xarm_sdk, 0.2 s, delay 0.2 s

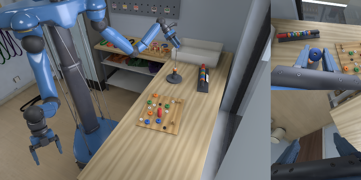R 549 -417 241, 35 -15 -93, 3 99 -15, 94. L 346 733 349, 69 17 -71, 24 -97 0, 37. Base. Camera 1205 -366 1003, -62 47 -63, 64 77 -6
right.set_servo_cartesian([548.7, -416.9, 241.0, -171.0, 20.3, -178.4])
right.set_gripper_position(850)
left.set_servo_cartesian([346.1, 732.6, 348.7, 180.0, -45.0, 13.6])
left.set_gripper_position(332)
base.move(0.0, 0.0, 0.0)

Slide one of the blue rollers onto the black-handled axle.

right.set_servo_cartesian([548.2, -417.1, 241.3, -171.0, 20.3, -178.4])
left.set_servo_cartesian([345.4, 732.4, 322.8, 180.0, -45.0, 13.7])
left.set_gripper_position(242)
base.move(0.0, -0.1, 0.0)
